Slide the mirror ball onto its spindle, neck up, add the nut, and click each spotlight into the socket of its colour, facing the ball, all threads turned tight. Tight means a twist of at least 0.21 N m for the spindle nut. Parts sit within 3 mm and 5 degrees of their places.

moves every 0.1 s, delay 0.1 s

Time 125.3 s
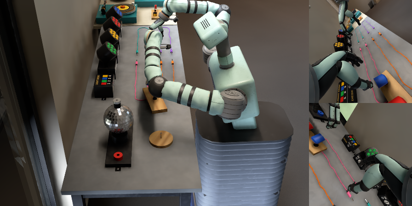C534 R499725744500600500404500472056t513505605i520574605m505574605e593694756 L493732687500600500525499403056t513495604i520426606m506426605e502709594

L499525499
L500523498
L501521499
L502512499
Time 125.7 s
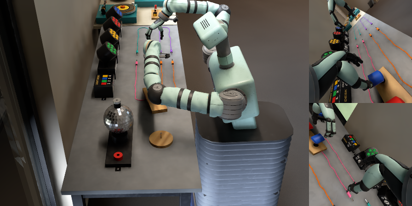C534 R499725743500600500404500472056t513505605i520574605m505574605e593694756 L492744687500600500525500403056t513495604i520426606m506426605e501717593

hold
L501499499
hold
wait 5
L502509499501500501500
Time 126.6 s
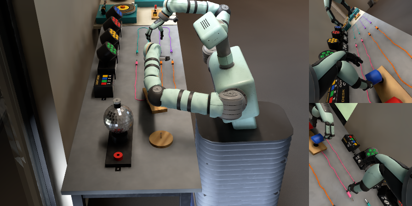C534 R499725744500600500404500472056t513505605i520574605m505574605e593694756 L492747687500600500525500403056t513495604i520426606m506426605e501720593

L502519499
L501518499
L501514499
L501512499
